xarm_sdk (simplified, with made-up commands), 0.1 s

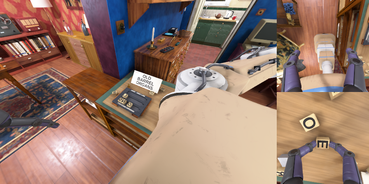R 21 -554 35, 0 -1 -100, 97 25 0, 31, tips 0 -25 145, 0 23 146. L 345 30 339, 0 0 -100, 0 -100 0, 126, tips 0 75 146, 0 -74 147. Base. Head -58 45. Camera 59 -72 610, 37 -60 -71, -85 -53 0
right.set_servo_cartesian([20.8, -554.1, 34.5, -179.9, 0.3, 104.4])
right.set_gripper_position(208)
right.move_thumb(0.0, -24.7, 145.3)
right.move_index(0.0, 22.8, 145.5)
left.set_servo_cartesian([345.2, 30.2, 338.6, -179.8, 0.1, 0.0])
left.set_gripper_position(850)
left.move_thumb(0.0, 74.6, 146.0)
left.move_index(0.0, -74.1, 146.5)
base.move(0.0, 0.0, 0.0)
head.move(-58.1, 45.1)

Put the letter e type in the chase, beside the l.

right.set_servo_cartesian([20.8, -553.5, 43.5, -179.9, 0.3, 104.4])
right.set_gripper_position(107)
right.move_thumb(0.0, -12.0, 141.5)
right.move_index(0.0, 5.1, 139.7)
base.move(-0.2, 0.0, 0.0)
